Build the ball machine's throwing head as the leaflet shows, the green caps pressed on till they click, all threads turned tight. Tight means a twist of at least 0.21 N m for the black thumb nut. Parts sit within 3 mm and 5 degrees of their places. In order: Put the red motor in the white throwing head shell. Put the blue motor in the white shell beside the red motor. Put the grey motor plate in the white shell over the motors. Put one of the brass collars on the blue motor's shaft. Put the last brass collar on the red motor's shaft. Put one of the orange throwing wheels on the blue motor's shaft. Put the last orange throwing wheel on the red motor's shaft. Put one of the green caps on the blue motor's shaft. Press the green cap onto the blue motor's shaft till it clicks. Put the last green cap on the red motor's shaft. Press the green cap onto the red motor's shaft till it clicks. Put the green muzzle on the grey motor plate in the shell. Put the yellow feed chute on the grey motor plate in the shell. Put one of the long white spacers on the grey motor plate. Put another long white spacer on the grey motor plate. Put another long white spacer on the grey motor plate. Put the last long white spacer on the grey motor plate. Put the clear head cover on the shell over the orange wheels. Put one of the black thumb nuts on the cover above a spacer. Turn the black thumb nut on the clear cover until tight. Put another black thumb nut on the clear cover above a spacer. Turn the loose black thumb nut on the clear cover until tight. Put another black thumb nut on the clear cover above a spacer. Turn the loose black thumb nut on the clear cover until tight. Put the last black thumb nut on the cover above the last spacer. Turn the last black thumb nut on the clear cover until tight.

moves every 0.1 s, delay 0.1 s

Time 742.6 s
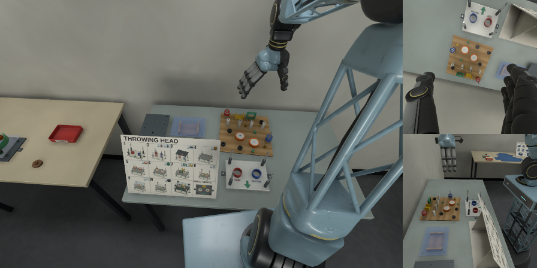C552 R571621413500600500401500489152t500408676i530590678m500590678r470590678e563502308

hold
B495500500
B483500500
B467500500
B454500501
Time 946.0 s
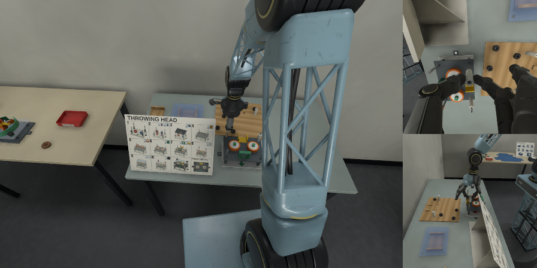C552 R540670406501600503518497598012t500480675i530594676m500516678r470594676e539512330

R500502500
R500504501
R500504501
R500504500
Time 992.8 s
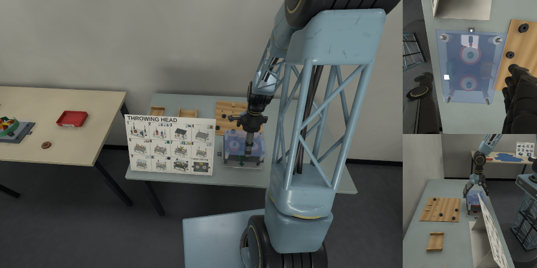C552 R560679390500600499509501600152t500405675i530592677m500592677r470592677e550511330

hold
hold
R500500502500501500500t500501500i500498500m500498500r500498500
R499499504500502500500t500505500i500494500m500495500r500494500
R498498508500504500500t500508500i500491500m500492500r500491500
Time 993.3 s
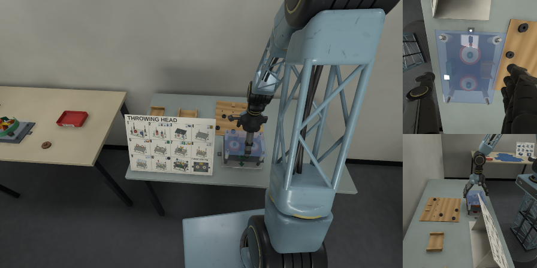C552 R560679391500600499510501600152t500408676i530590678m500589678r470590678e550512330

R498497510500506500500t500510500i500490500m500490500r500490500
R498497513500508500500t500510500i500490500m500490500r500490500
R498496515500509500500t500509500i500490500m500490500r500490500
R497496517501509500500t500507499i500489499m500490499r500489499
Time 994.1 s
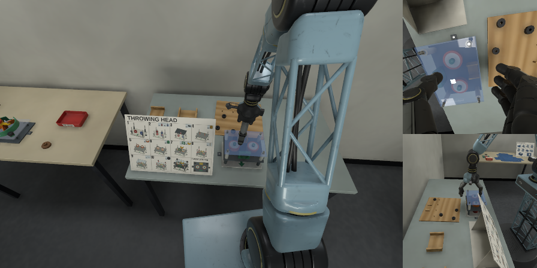C552 R558676403500600499532501595115t500427676i530564678m500565678r470564678e547514334

R497497517500509500500t500509500i500488500m500488500r500489500
R497498517500509499500t500510500i500488500m500488500r500488500
R497498517501509499500t500510499i500488500m500488500r500488500
R497498517501510500500t500510500i500488500m500488500r500488500
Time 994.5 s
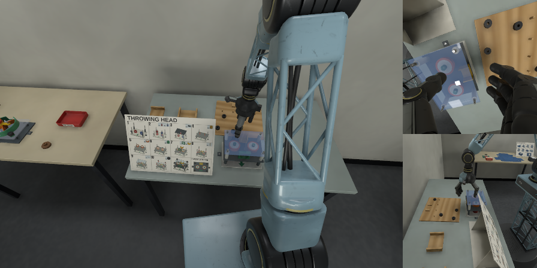C552 R557675410500600499545501589092t500436676i530550678m500551678r470551678e544516337

R497498516500510500500t500510500i500488500m500488500r500488500
R498500517500509500500t500511500i500488500m500488500r500488500
R497500517501509500500t500510500i500488500m500488500r500488500
R497500517501509500500t500511500i500495500m500495500r500495500
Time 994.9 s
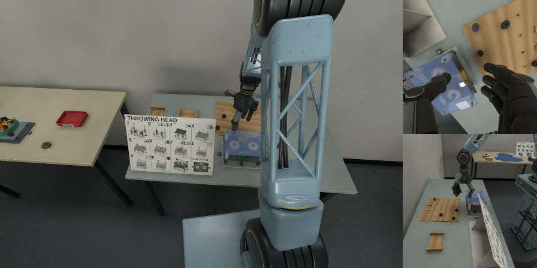C552 R556674418500600500558500581064t500448676i530535678m500536678r470535678e541519342

R497502516500509500500t500511500i500495500m500495500r500495500
R497505517500509500500t500512500m500496500r500497500
R497507516500509500500t500512500
R498509513501507500500t500501500m500499500r500499500
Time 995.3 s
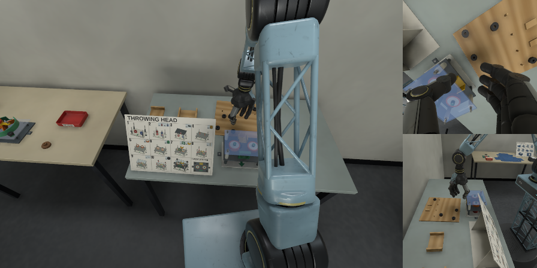C552 R555675424500600499567500574049t500459676i530530678m500531678r470531678e539522345

R498512511501506500500t500509498i500494499m500494499r500494499
R499515507500504500500t500502500i500499500m500499500r500499500
R499517504500503500500t500505500
R500517502t500503500i500501500m500500499r500501500
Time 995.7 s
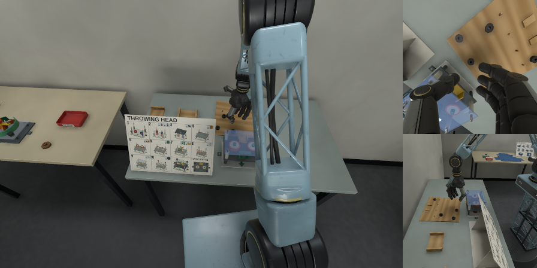C552 R554681428500600499573500568039t500465675i530527677m500528678r470528678e537527350

R500517501t500514496i500494498m500494498r500494498
R500517500t500501500i500501500m500501500r500501500
R500517500t500500501i500502501
R500517500t500496502
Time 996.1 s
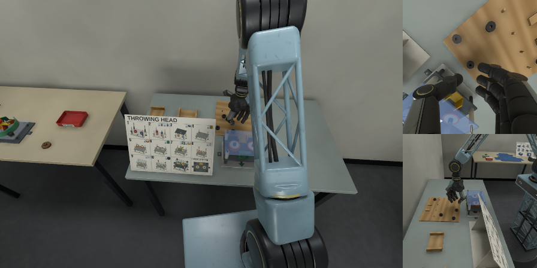C552 R554689429500600500574500568031t500472674i530526677m500526677r470526677e537531355

R500517500
R500517500
R500517500
R500517500
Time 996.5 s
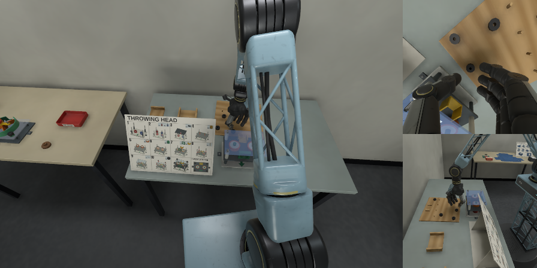C552 R554696429500600500573500568037t500469676i530529678m500529678r470529678e537535359

R500517500
R500514500
R500511499
R500509499
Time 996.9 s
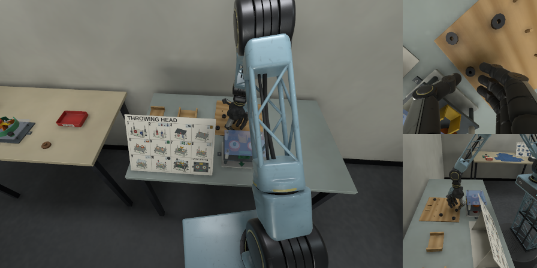C552 R554702429500600500574500568037t500469676i530529678m500529678r470529678e538539363

R500506500
R500503500
R500501500
hold
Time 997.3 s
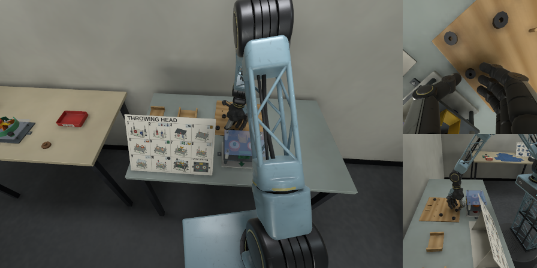C552 R554705429500600500574500568037t500469676i530529678m500529678r470529678e538541364

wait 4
R500502500
R500505500
R500513500
R500518500
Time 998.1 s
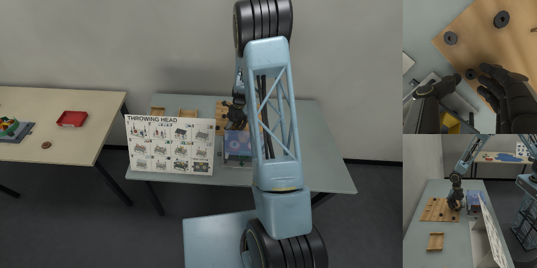C552 R554707429500600500573500568037t500469676i530529678m500529678r470529678e538542366

R500514500
hold
hold
R500501500t500503500i500497500m500497500r500497500
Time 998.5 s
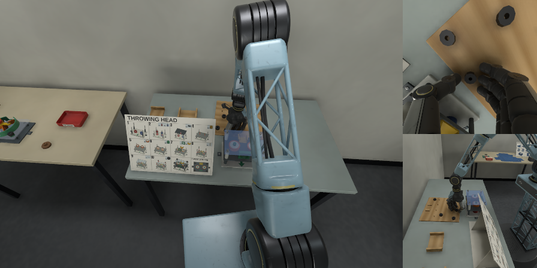C552 R554710429500600500573500568037t500469676i530529678m500529678r470529678e538544367

R500500500t500507500i500493500m500494500r500494500
R499499500t500510500i500490500m500491500r500491500
Rt500501500i500499500m500501500r500501500
Rt500504499i500499500m500498500r500499500
Rt500505498i500499499m500497499r500499499
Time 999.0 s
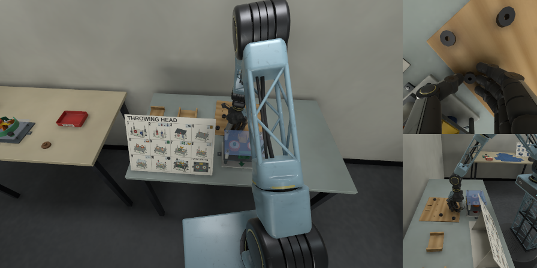C552 R554710429500600500573500568026t500475676i530522678m500524678r470523678e538544367

Rt500509497i500496499m500494499r500495499
Rt500507498
hold
R501499500i500498500m500493498r500498500
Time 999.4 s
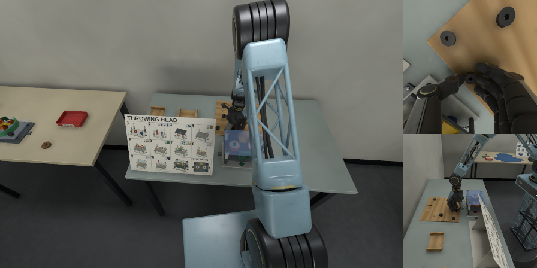C552 R554710429500600500573500568024t500478675i530520677m500525678r470521677e538544367

R501494500
R500486500
R500476500m500492498
R500468499500501500500
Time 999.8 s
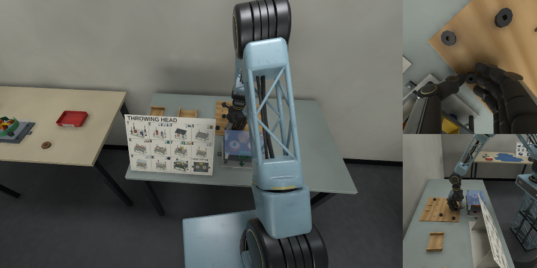C552 R554707429500600500574500568024t500478675i530519677m500525678r470519677e538542365

R497460495500504500500
R493454489500509499500
R487455480500516499500
R483461472501523498500
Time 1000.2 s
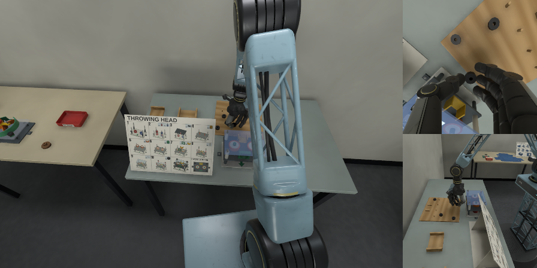C552 R552691427500600500578499563024t500478675i530518677m500525678r470519677e535532355

R481467467501528498500
R479470466500529498500
R481478469499527498500
R484487474499523498500
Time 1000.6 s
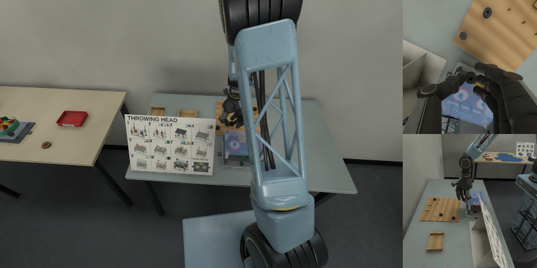C552 R545676414503600502595497530024t500478675i530518677m500525678r470519677e525520339

R489499482499515498500
R494508490499508499500
R498511496
R499507500
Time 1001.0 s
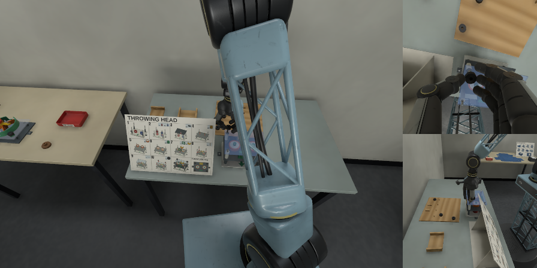C552 R540674406505600500600495506024t500478675i530518677m500525678r470519677e519518332

R500502500500500500500
hold
hold
hold
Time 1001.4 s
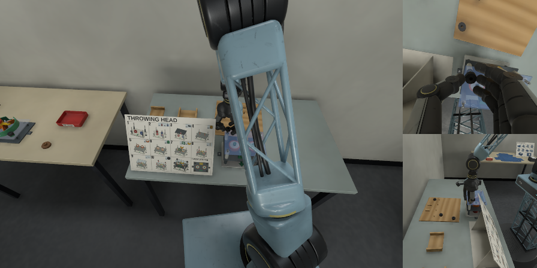C552 R540676406505600500600495506024t500478675i530518677m500525678r470519677e518519333

hold
R499501500
hold
R500501500
R500502500
R500503500
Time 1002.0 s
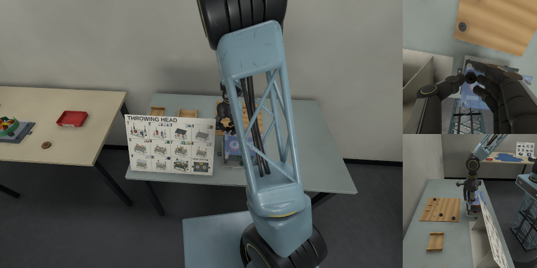C552 R540677406505600500600495506024t500478675i530518677m500525678r470519677e518519333

R500504500
R500503500
R501503500
hold
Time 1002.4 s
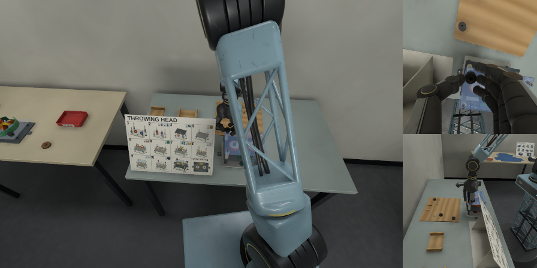C552 R539678406505600500600495506024t500478675i530518677m500525678r470519677e518520335

Rt500504499m500491497r500499500
hold
hold
hold
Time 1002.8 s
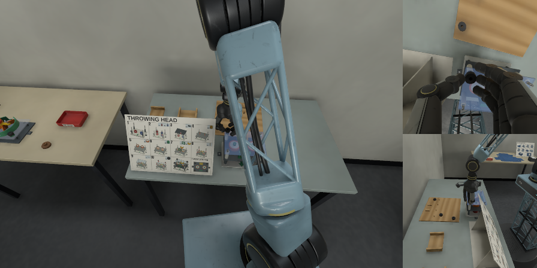C552 R540678406505600500600495506023t500477675i530518677m500524678r470519677e518520335

R501502500500500503500t500508498i500498499m500490497r500498499
R501503500500500505500t500509497i500497499m500489497
R502504500500500504500r500498499
R501504500500502502500r500498500
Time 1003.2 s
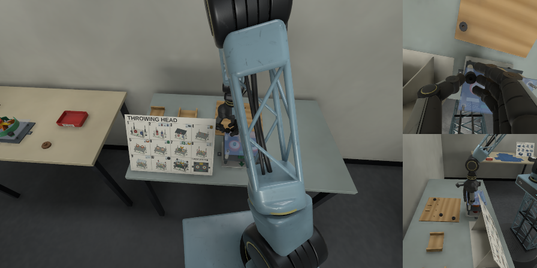C552 R540679406501600500600499506023t500478675i530517676m500524678r470517676e520520336

R500503500500510500500t500510497
R501502500500520500500i500499500
R500502500500535500500
R500502501500547500500
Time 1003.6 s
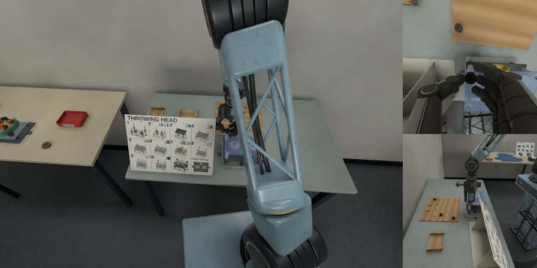C552 R540680406500600500599500486023t500477675i530515676m500523678r470516676e520520336

R500502501500552500500
R501501500500553500500e469512499
R501501500500553500500
R501502500500552499500
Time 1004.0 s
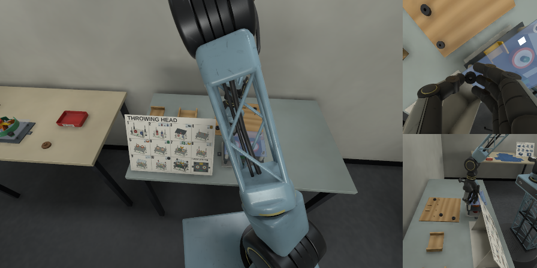C552 R540680406499600500563500422022t500477675i530515676m500523678r470515676e509524336

R501501500499551499500
R501501499499551500500
R501502499500544500500t500511497i500499500m500489497
R501501499500533499500
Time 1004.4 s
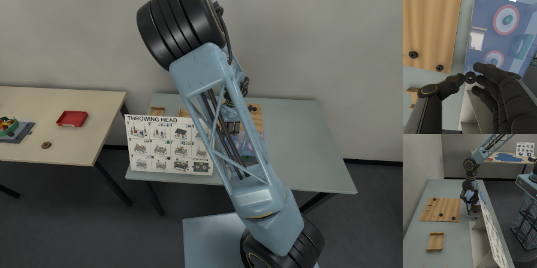C552 R540680406500600500495500400022t500478675i530515676m500523678r470515676e498529335

R501501499500519499500
R500502499500508500500t500510497
Rt500509497i500501500m500490497
Rt500508497r500501500
